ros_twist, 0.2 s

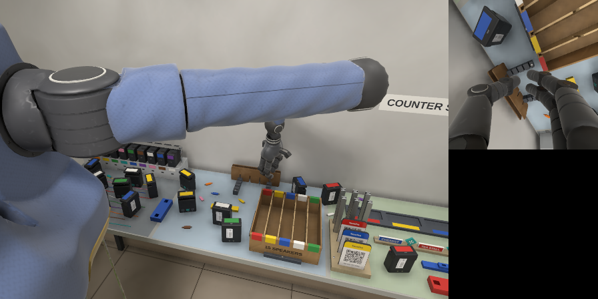R 696 -655 166, 19 -3 -98, -72 67 -16, 11, tips 0 -17 176, 15 16 178, -15 16 178. Base. Camera -378 -494 923, 86 4 -51, 4 -100 -1

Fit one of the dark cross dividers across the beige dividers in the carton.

twist: {linear: {x: 0.224, y: 0.134, z: -0.001}, angular: {x: -0.29, y: -0.15, z: 1.08}}
gripper: {position: 0.010}
thumb: {thumb_x: 0.000, thumb_y: 0.000, thumb_z: 0.000}
index: {index_x: 0.000, index_y: 0.000, index_z: 0.000}
middle: {middle_x: 0.000, middle_y: 0.000, middle_z: 0.000}
cmd_vel: {linear: {x: 0.000, y: 0.000}, angular: {z: 0.00}}
